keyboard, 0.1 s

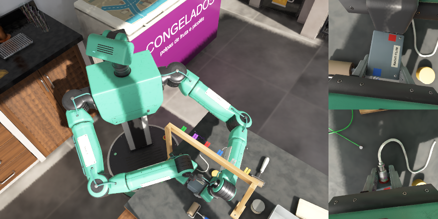R 49 1215 489, 12 98 13, 63 -17 76, 27. L 105 1221 432, -39 86 32, 64 0 77, 60. Base. Camera 2047, -5 80 60, 100 6 0

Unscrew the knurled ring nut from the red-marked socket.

R> d1 i8 l6 z5 L> x10
